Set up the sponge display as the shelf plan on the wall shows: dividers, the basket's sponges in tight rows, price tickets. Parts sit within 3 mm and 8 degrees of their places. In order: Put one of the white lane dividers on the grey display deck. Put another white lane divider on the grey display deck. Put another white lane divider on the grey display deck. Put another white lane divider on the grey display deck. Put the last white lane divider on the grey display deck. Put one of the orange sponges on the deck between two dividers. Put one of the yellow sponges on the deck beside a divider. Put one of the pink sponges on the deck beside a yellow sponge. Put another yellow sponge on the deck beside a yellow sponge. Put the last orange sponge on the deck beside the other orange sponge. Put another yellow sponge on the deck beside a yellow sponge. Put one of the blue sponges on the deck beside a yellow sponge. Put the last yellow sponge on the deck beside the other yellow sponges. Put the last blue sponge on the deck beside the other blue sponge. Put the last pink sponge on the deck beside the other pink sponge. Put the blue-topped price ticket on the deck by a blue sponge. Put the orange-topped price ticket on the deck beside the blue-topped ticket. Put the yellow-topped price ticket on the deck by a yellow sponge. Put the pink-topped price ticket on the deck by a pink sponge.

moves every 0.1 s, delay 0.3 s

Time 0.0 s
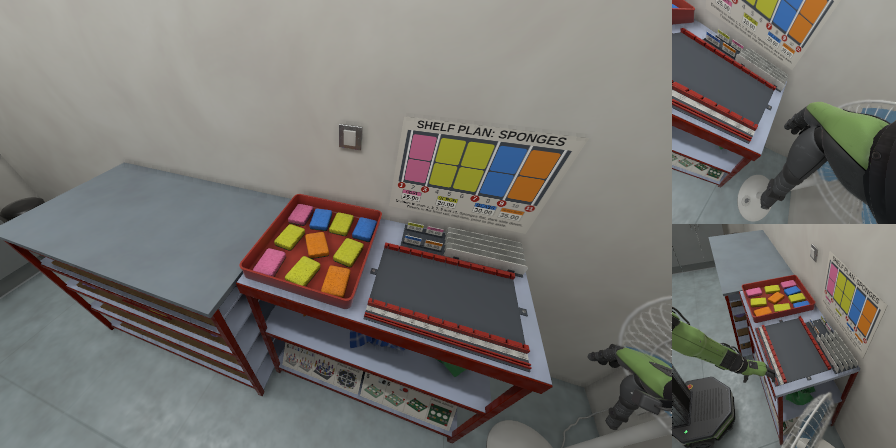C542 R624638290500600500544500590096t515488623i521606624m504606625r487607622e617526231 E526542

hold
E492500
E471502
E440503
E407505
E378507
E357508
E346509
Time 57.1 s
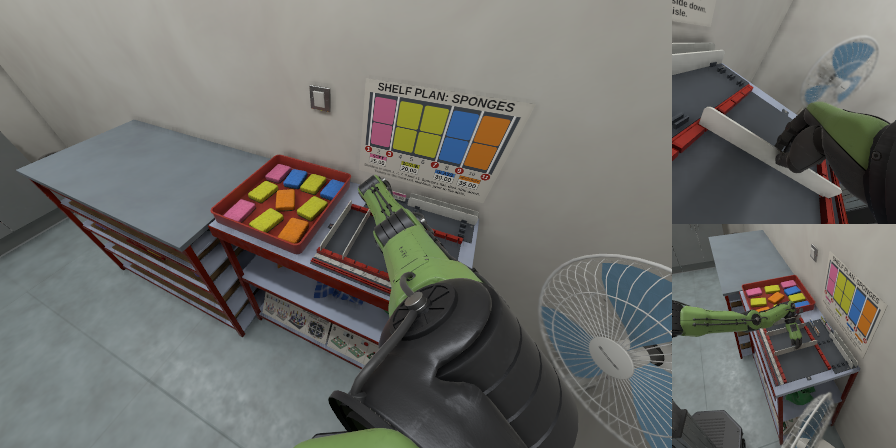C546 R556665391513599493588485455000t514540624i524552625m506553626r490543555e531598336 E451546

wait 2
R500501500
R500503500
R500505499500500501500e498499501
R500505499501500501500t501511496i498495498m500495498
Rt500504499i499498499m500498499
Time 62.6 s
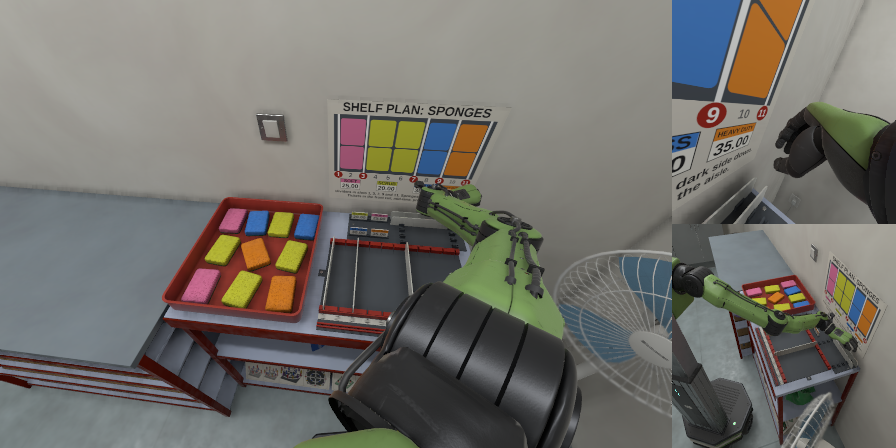C546 R606644413543582538584448517014t514532624i524561625m506561625r490540566e573589322 E451546

R500499499 B507500495
hold
hold
hold
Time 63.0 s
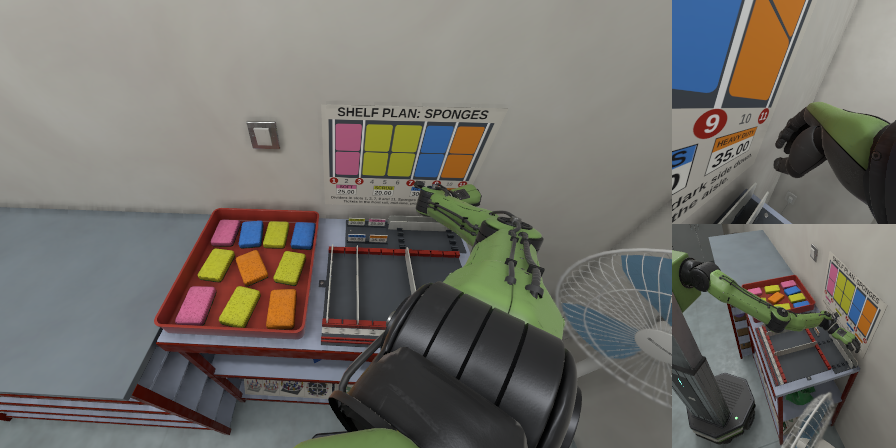C546 R605644413543582538584448517014t514532624i524561625m506561625r490540566e573589322 E451546

hold
R498502501499497499500
R497504500498494498500
R494507498496489498500
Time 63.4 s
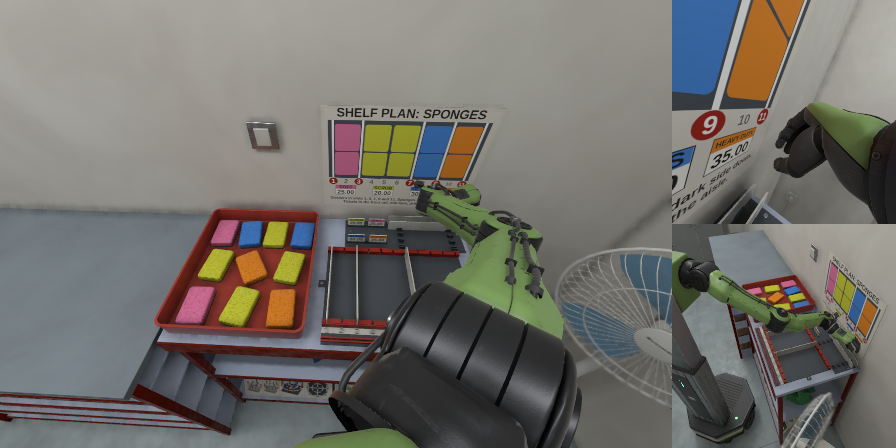C546 R605644413543582538584448517014t514532624i524561625m506561625r490540566e572589323 E451546

R491511498495485497500
R490512498493483497500
R489512497493483497500
R488511497492483497500
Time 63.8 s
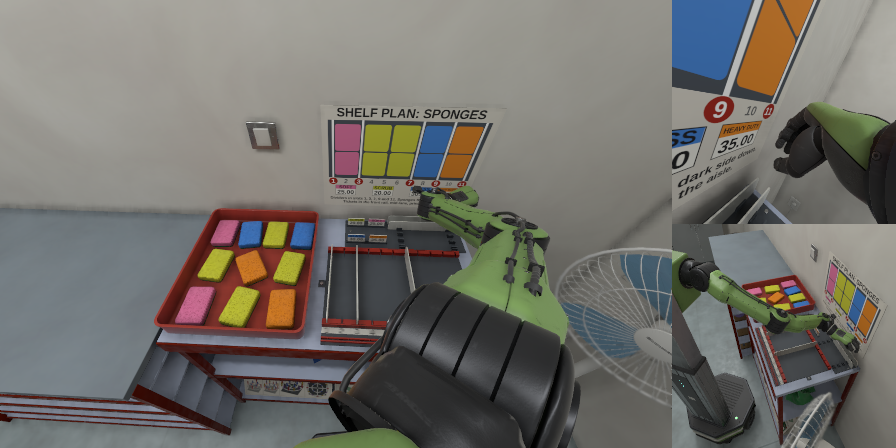C546 R603647413540583539580447529014t514532624i524561625m506561625r490540566e574589321 E451546

R487509498492483497500
R487506499492483497500
R486504499493483497500
R485502500493483497500
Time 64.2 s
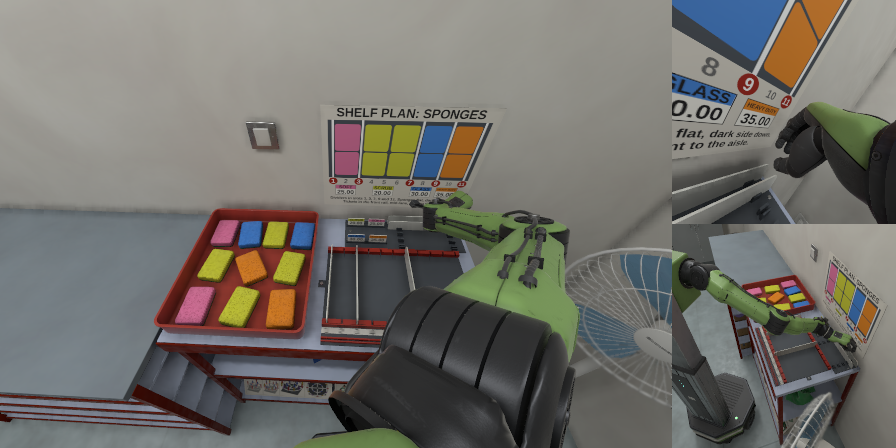C546 R598651412535585540567448553014t514532624i524561625m506561625r490540566e580585319 E451546

R484503500492483497500
R483505500492483498500
R483506500491483500500
R484507502491483501500
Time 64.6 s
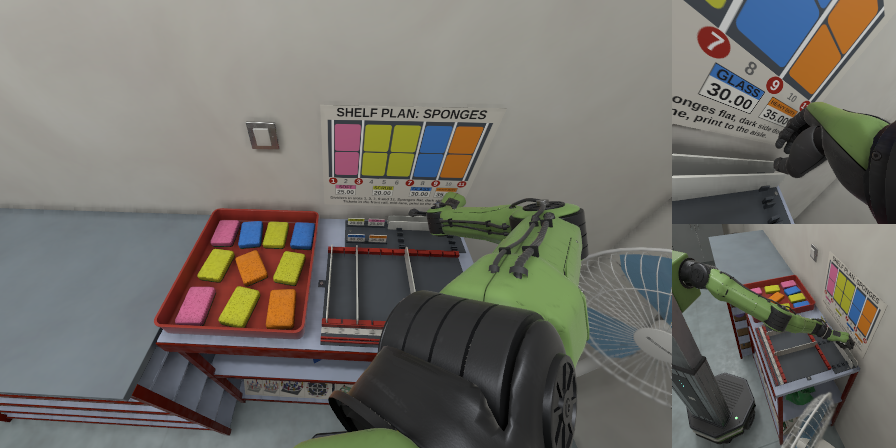C546 R592653412529588538549452573014t514532624i524561625m506561625r490540566e582577319 E451546

R486507503491484502500
R487507505492484504500
R488505506493484505500
R491506505495485505500
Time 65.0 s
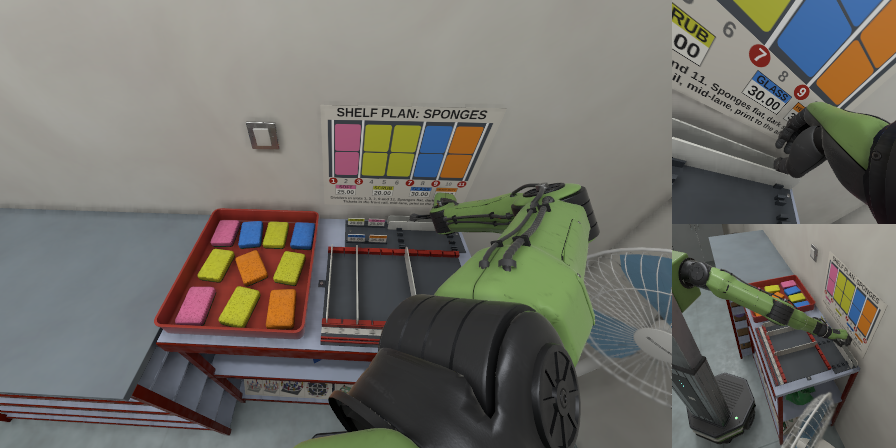C546 R585656412520592533528462588014t514532624i524561625m506561625r490540566e582571322 E451546

R494506505497487505500
R497507502499492504500
R498507501501496502500
R498506500
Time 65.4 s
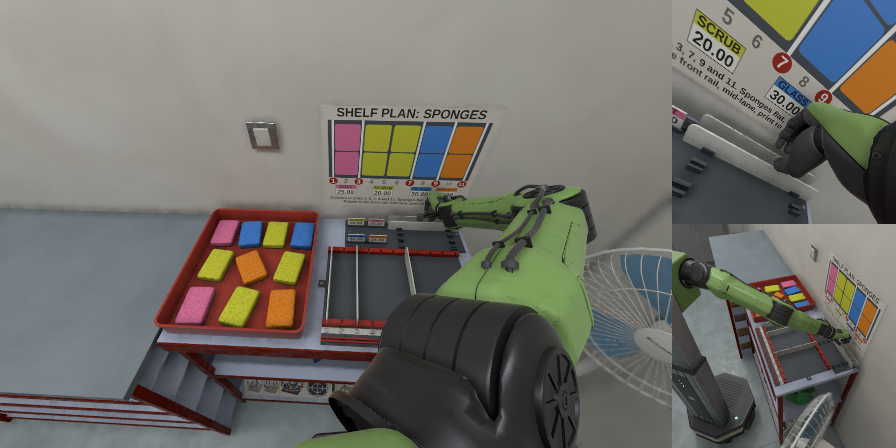C546 R580658414507596528510472595014t514532624i524561625m506561625r490540566e582572322 E451546

R499504500501499501500
hold
hold
R500500500
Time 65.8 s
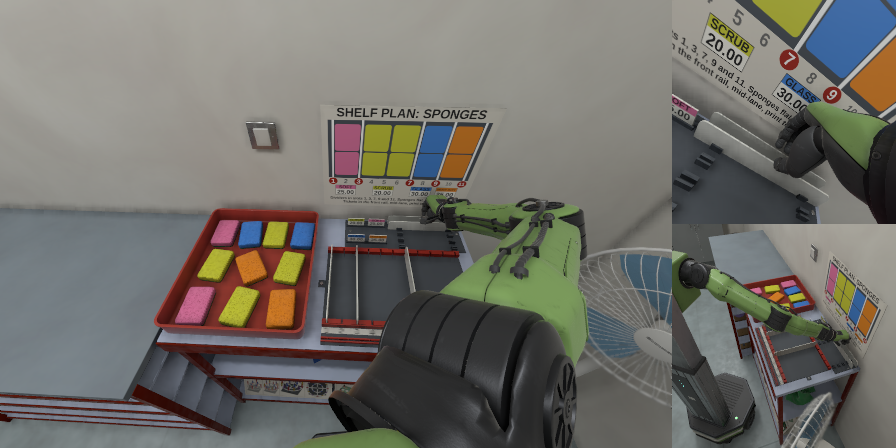C546 R579661414503596528505472596014t514532624i524561625m506561625r490540566e582578319 E451546

hold
hold
hold
R500503500
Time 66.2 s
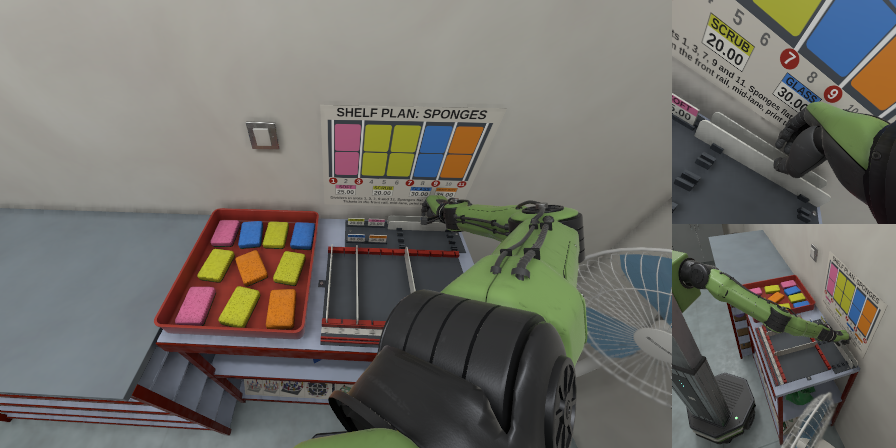C546 R579661415502596528505471596014t514532624i524561625m506561625r490540566e582579319 E451546

R501507499501500500500
R501511499
R500512499501500501500
R500512499501500501500
R500510499
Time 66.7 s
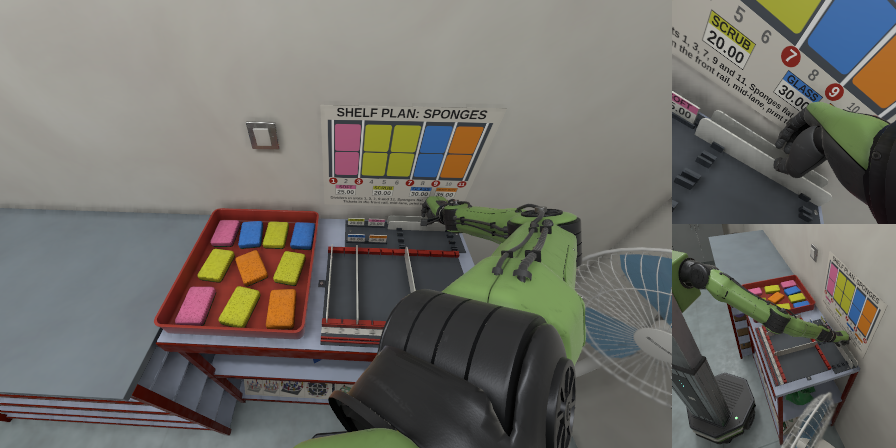C546 R579663414502596529505471596014t514532624i524561625m506561625r490540566e582581318 E451546

R499506498
R499503498
R499502499
R500501500
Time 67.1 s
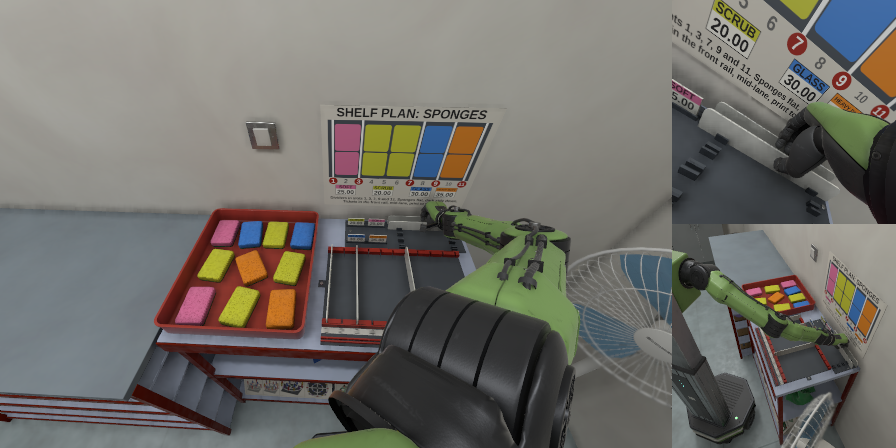C546 R579668414501595530505470595014t514532624i524561625m506561625r490540566e580588316 E451546

hold
Rt501504500i500497500m500496500
Rt501505500m500495500
Ri500496500m500495500
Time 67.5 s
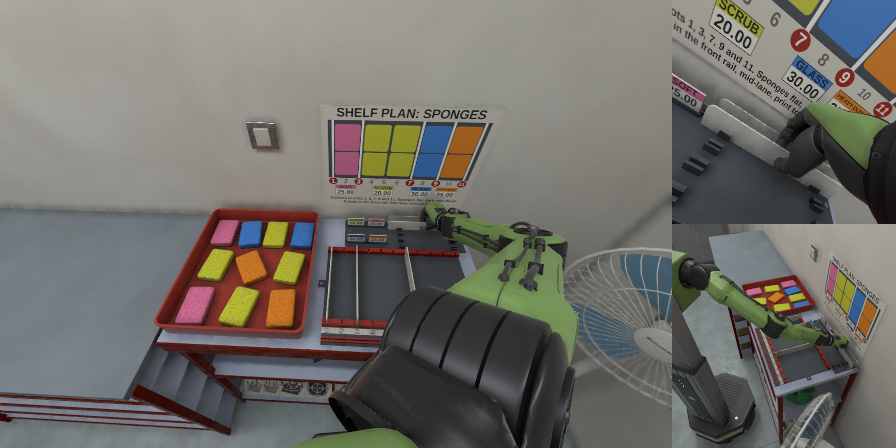C546 R579669414501595530505470595014t514532624i524561625m506561625r490540566e580589316 E451546

Rt500504500i500496500m500495500
Rt500504500i500496500m500495500
Rt500504500i500496500m500499500
Ri500496500
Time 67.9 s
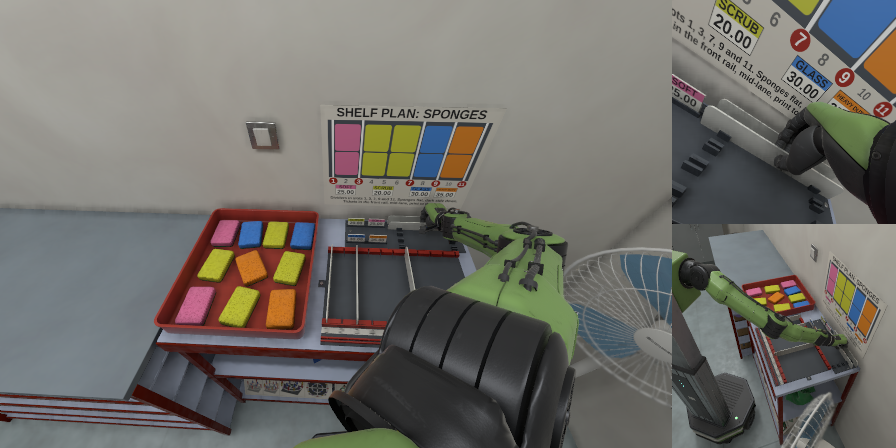C546 R579669414501595530505470595006t515537624i524558625m506557625r490540566e580589316 E451546

R500497499t500503499i499499500m500497499
R500494499t501508497i498497498m499493497r500500499
R501488499498501499500t501513495i498494497m499491496r500500497
R502482498497501499500t501514495
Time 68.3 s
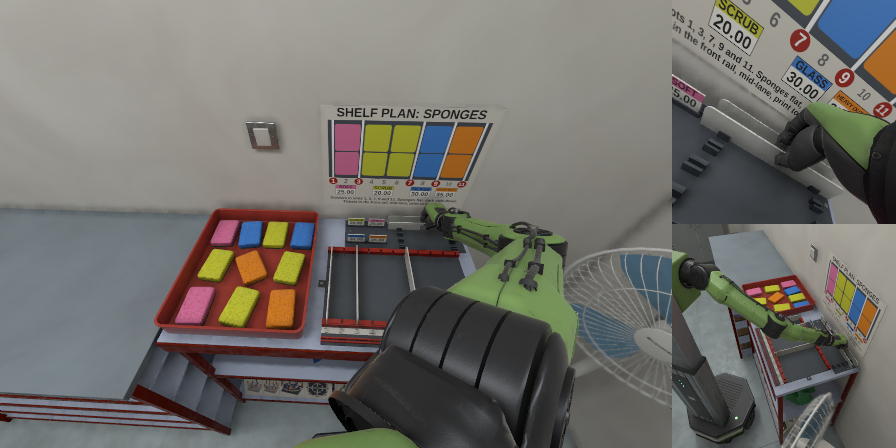C546 R579669414501595530505470595001t515539625i525555626m506555626r490540566e580589316 E451546

R501479496496500500500i499494498m500492496r500500497
R500479496494500500500r500500497
R499482497492500500500
R498487498490499502500r500500497
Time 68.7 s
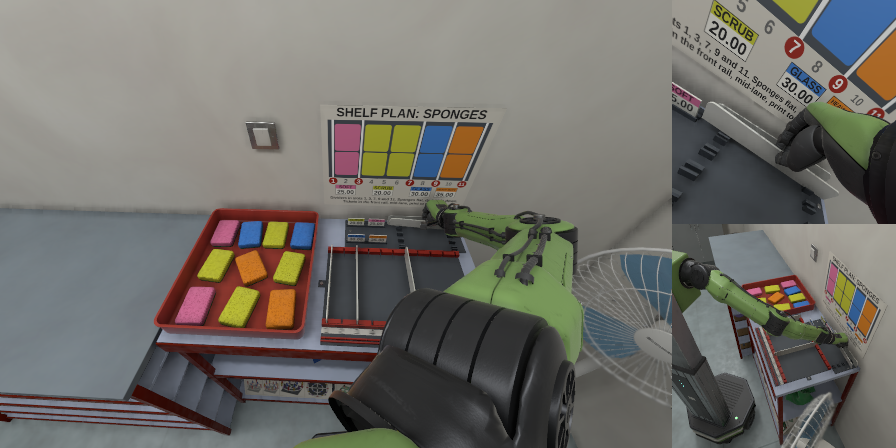C546 R580664413502596528505472596000t515540624i524554625m506554626r490540563e582582317 E451546

R498490498488498504500
R499491499488497505500r500501497
R499492499491497504500
R500494499494498503500
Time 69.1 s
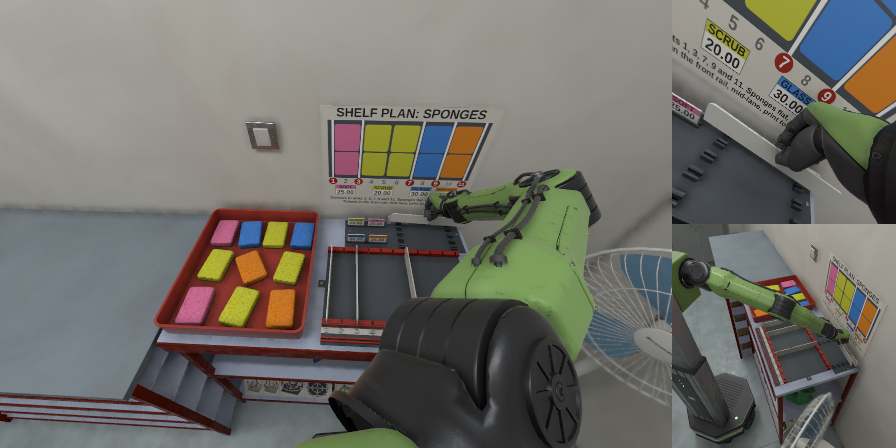C546 R580658412502598520505480598000t515540624i524554625m507553625r490540560e580565325 E451546

R500496499496499502500r500501499
hold
hold
Rr500501499
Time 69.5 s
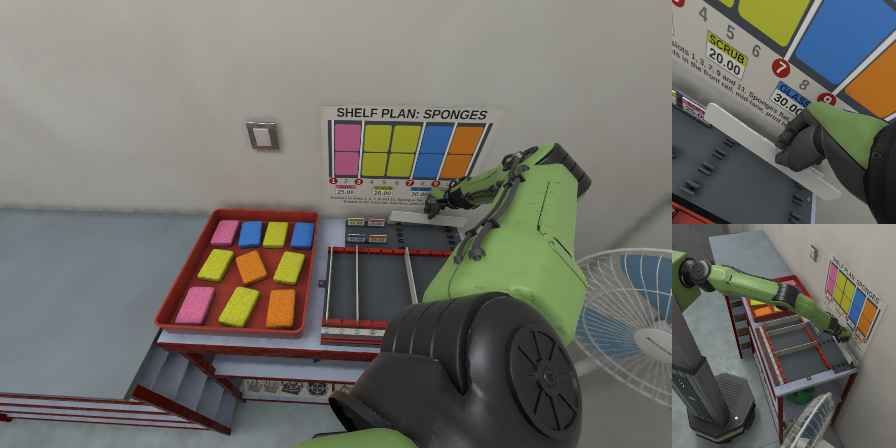C546 R579655411495600505502495600000t515540624i524554625m507553625r490541557e576559330 E451546

R500499501
R500499503503500498500
R499499506505501497500
R493500508509502495500
R486499509512503494500
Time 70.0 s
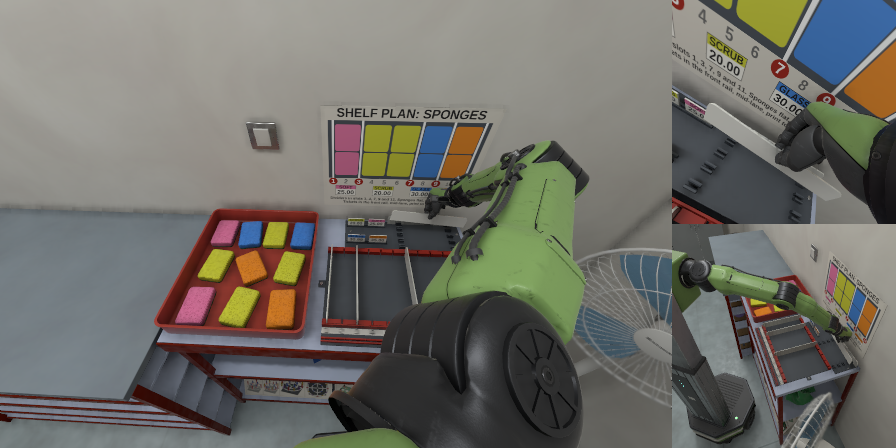C546 R579654411494600503502497600000t515540624i524554625m507553625r490543556e575559331 E451546

R479499506513505494500
R475498502513506495500
R476497498513508496500
R480496495512511498500
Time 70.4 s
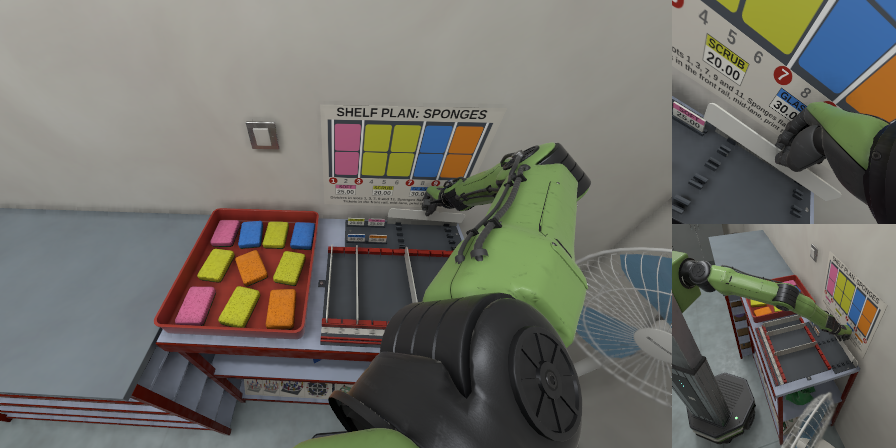C546 R577653414500599515504485599000t515540624i524554625m507553625r490543556e576560330 E451546

R480496490510512499500
R478497487508511500500
R479497488505509500500
R483496491503506500500
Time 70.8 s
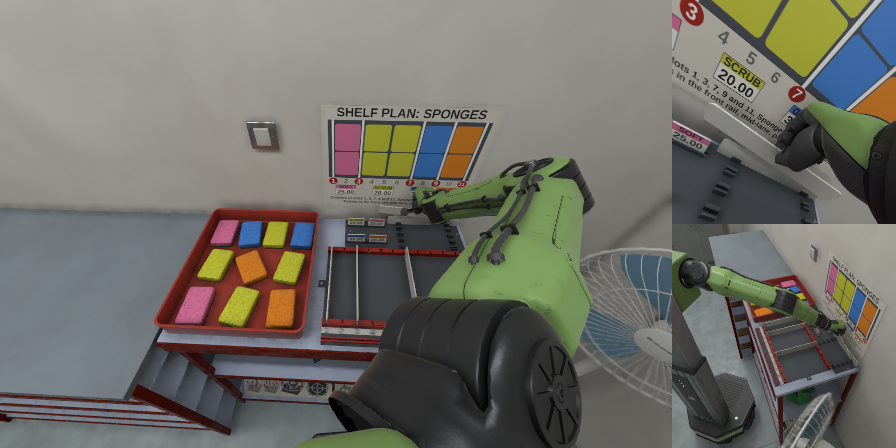C546 R567652415509594532514467593000t515540624i524554625m507553625r490543556e579564327 E451546

R490497495
hold
hold
hold
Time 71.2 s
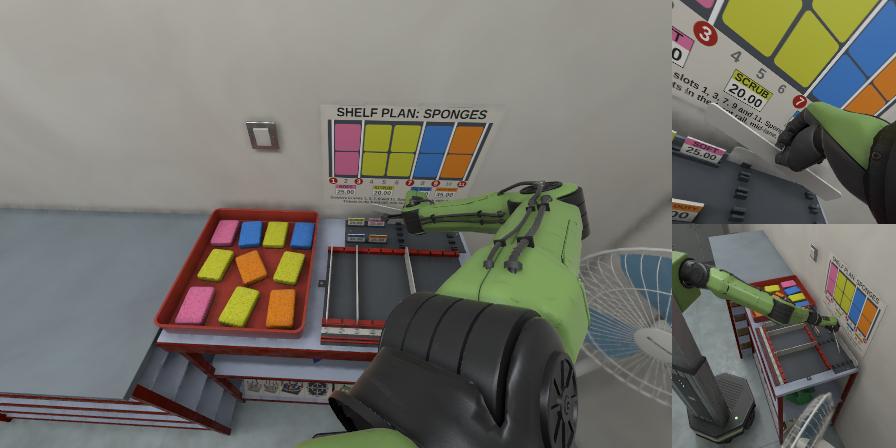C546 R560651411514592538526460588000t515540624i524554625m507553625r490543556e581571323 E451546

R501499499
B493500501
B480500503
B466500505
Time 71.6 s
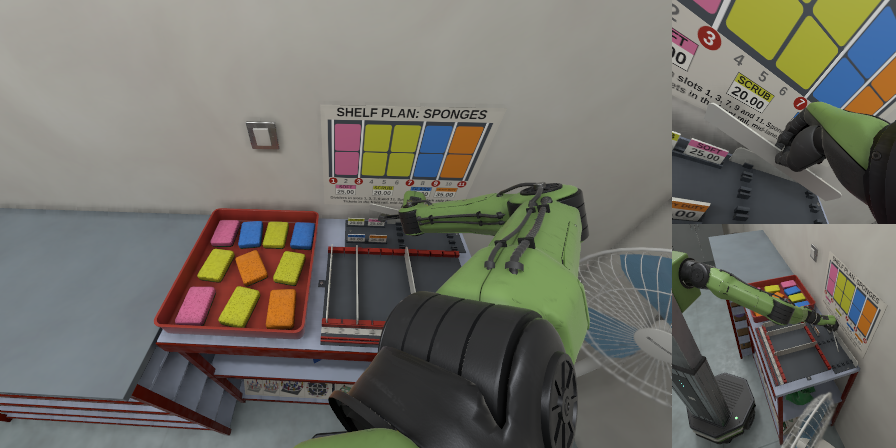C546 R558651410514591538527459587000t515540624i524554625m507553625r490543556e581572323 E451546

B454500506
R503498497 B445500507
B438500508
B436499508
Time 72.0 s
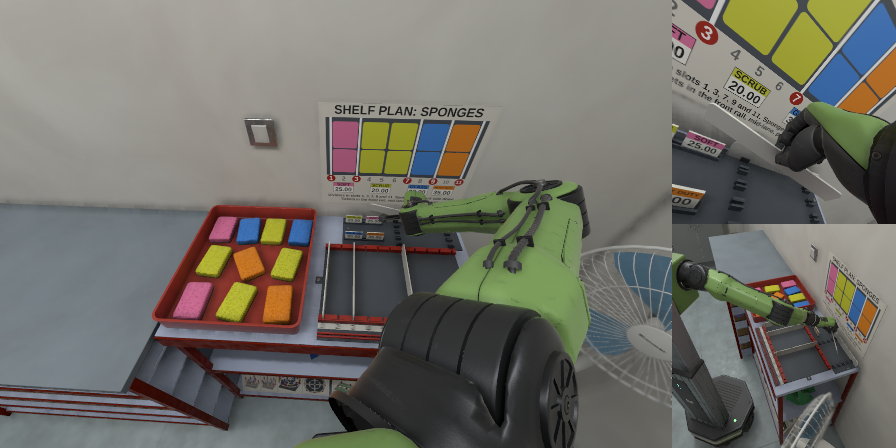C546 R559651409515591538526460588000t515540624i524554625m507553625r490543556e582570322 E451546

B438499508
B442499507
B450500505
B461500503
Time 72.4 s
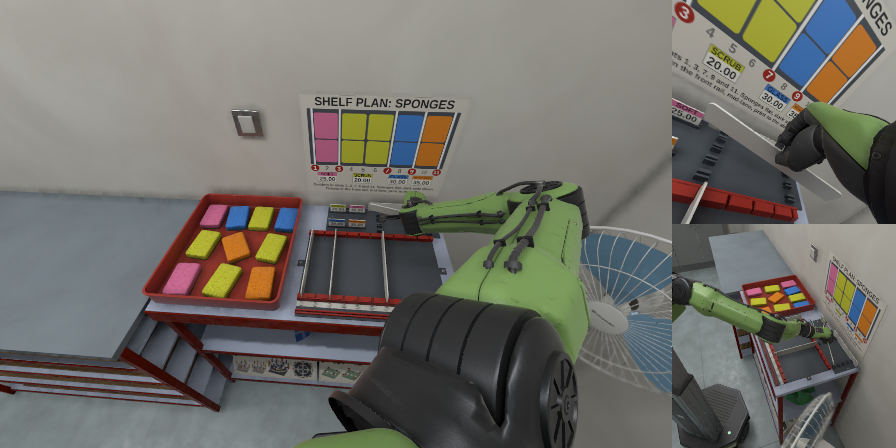C546 R559651410514591538527460587000t515540624i524554625m507553625r490543556e581571323 E451546

B474500502
B488500502
hold
hold
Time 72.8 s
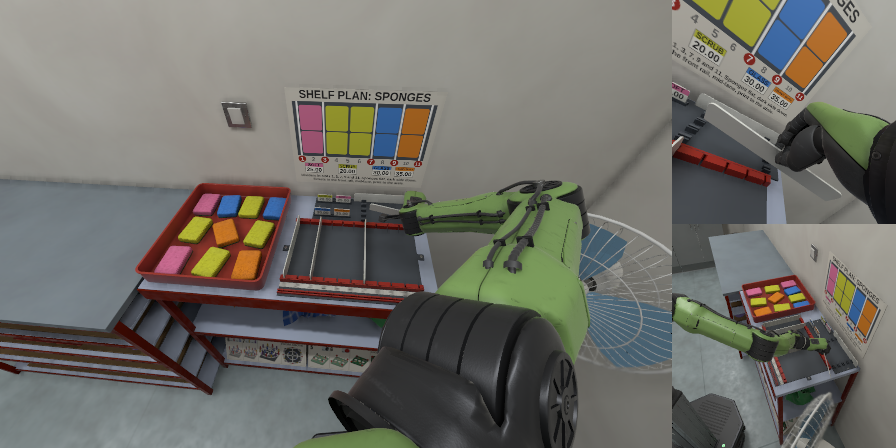C546 R558650410514591538527459587000t515540624i524554625m507553625r490543556e581571323 E451546

hold
hold
hold
hold
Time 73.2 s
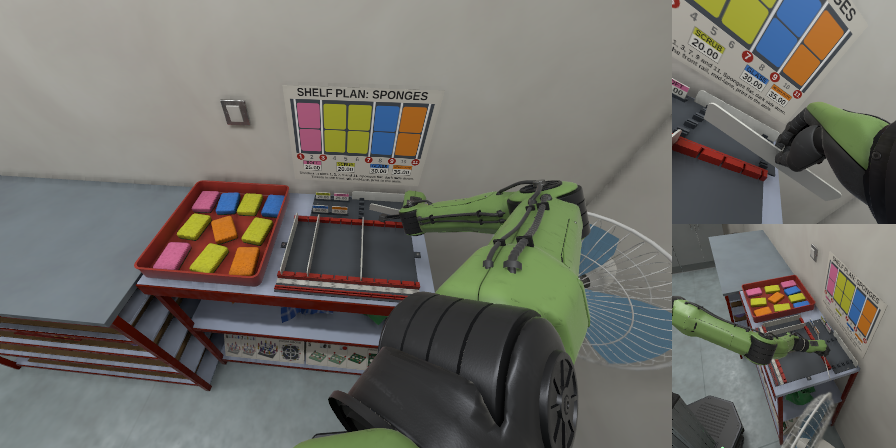C546 R559651410514591538526460588000t515540624i524554625m507553625r490543556e581571323 E451546

hold
R501499502501503500500
R503497502503506501500
R505496503504511503500
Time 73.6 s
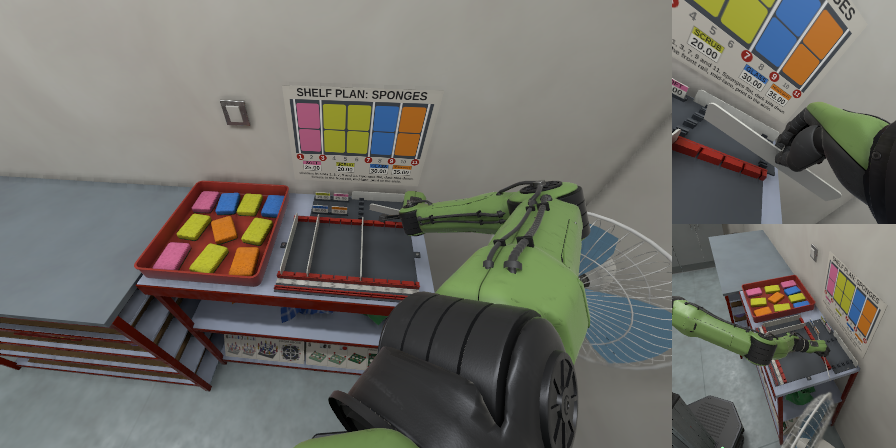C546 R559651410514591538527459587000t515540624i524554625m507553625r490543556e581571324 E451546

R506496504505514503500
R506499503504517503500
R507500502503518503500
R508501500501518502500
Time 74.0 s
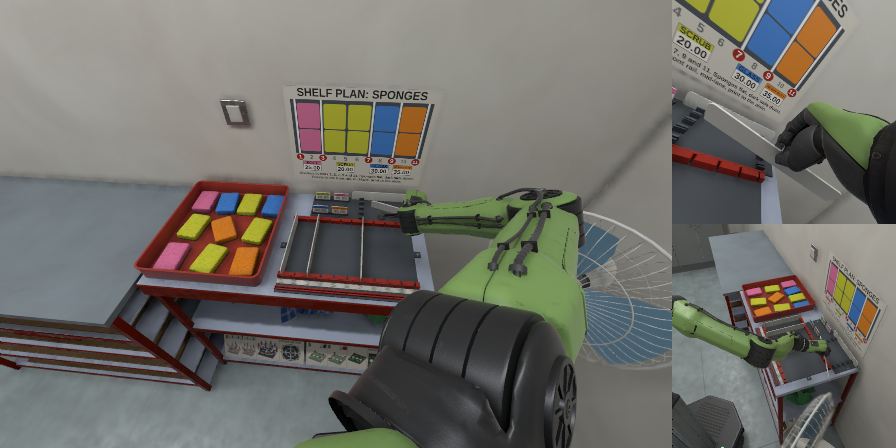C546 R560650411516590540535457583000t515540624i524554625m507553625r490543556e581575322 E451546

R509500499500518501500
R509500497498518500500
R507499495497518500500
R503498492496518500500
